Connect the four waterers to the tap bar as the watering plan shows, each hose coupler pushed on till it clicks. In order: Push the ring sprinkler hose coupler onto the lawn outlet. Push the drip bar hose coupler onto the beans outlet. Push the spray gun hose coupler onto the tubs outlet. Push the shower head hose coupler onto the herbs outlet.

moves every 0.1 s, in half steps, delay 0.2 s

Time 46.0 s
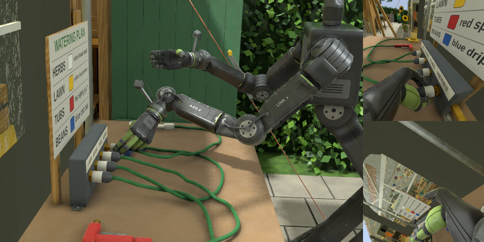C516 R493570706485483403401503515096t515488623i521606624m504606625r487607622l472604602e592611762 L457629619431572500499499600022t512473625i524437626m506435626r490457556l478458551e558611612

L471498502m500519492
L467498502
L474500502i497516494
L485502498
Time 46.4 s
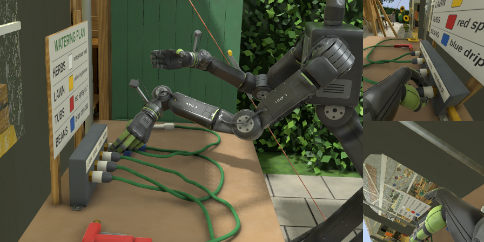C516 R493570706485483403401503515096t515488623i521606624m504606625r487607622l472604602e592611762 L455629619432573499498499600021t509472624i524438625m506435625r490457556l478458551e555608614

L494502499
L503502499
L507502499
L510502499
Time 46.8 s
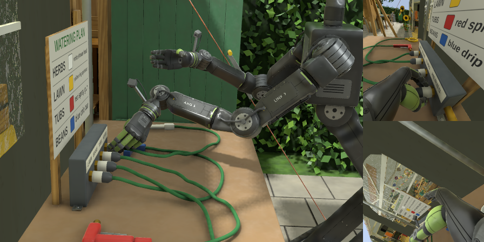C516 R493570706485483403401503515096t515488623i521606624m504606625r487607622l472604602e592611762 L454628619431573500498498600020t506471623i524439625m507435626r490457556l478458551e555608615

L510502499e503502490
hold
hold
hold
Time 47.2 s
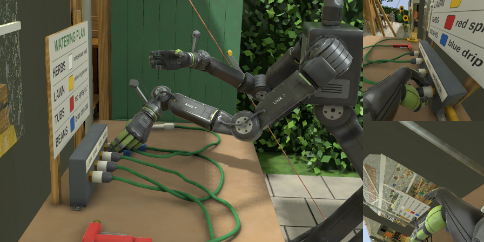C516 R492570706485483403401503515096t515488623i521606624m504606625r487607622l472604602e592611762 L454629619431572500498499600020t508471624i525438625m508434626r490457556l478458551e556609613

L502500501t510464485i496517494
L499498502t509473491i497510497m498513494r500501502l500500501
Lt508493498i499498499m499501497r500501503l501501503
L503498499t507508500i500489500m499492499r500502508l501502507
